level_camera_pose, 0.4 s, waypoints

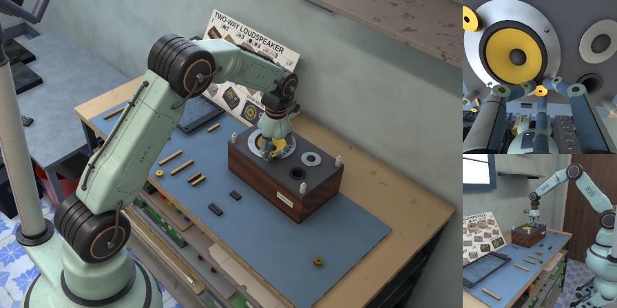R 120 962 999, 0 100 0, 30 0 -95, 16, tips 0 -15 145, 15 5 146, -13 12 146. Base. Camera 1115, 0 70 72, 100 0 0
R530741500500600500530500405016t500500500i500500500m500500500 B500500500

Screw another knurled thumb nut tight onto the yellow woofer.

R530741500500600500466500406001t500509496i479502491m511480490
